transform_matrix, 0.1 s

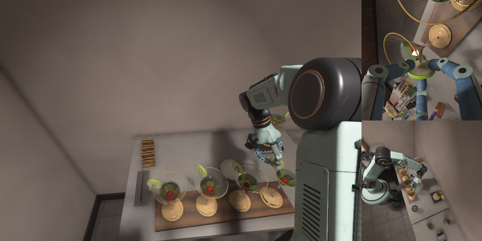R 396 -179 225, -47 -37 -80, 88 -10 -47, 26, tips 0 -21 146, 18 10 146, -19 11 147. Base. Camera 53 204 751, 75 -6 -66, -8 -100 0
matrix: -0.096 0.879 -0.467 0.396 0.924 -0.097 -0.371 -0.179 -0.371 -0.467 -0.802 0.225; gripper: 0.026; thumb: 0.000 -0.021 0.146; index: 0.018 0.010 0.146; middle: -0.019 0.011 0.147
base: 0.000 0.000 0.000

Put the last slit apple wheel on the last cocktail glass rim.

matrix: -0.096 0.879 -0.467 0.396 0.924 -0.097 -0.371 -0.179 -0.371 -0.467 -0.802 0.226; gripper: 0.027; thumb: 0.000 -0.021 0.147; index: 0.018 0.010 0.147
